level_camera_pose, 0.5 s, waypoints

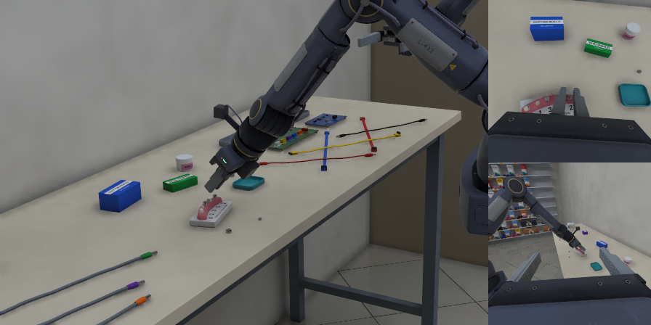R 307 324 1867, -72 7 -69, -69 0 73, 110. L -85 563 1616, -55 74 38, 57 0 82, 13. Camera 620, -1 30 95, 100 4 0
R577581717428507431431500573110 L479641654445574538557500582013

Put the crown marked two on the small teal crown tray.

L479644654445574538557500582013
